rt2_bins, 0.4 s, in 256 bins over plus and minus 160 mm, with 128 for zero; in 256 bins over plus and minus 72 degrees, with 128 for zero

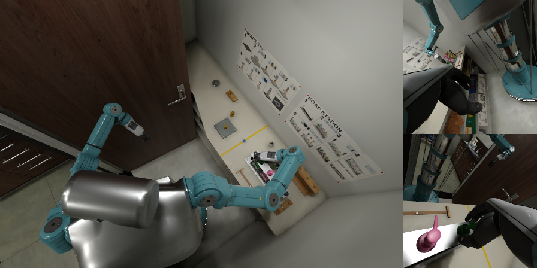R 124 -601 991, 2 3 -100, 53 85 4, 36, tips 15 21 124, 24 72 125, 7 73 126. L 432 5 1070, -2 -2 -100, 71 71 -3, 45, tips 16 -17 125, 24 -76 126, 6 -77 126. Base. Camera -44 -221 2169, 34 -8 -94, -28 -96 -2

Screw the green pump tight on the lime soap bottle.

0 128 128 128 128 128 128 160 128 128 128 128 128 128 128 128 128 128 128 128 128 128 128 137 128 128 128 128 128 128 128 128 128 128 128 128
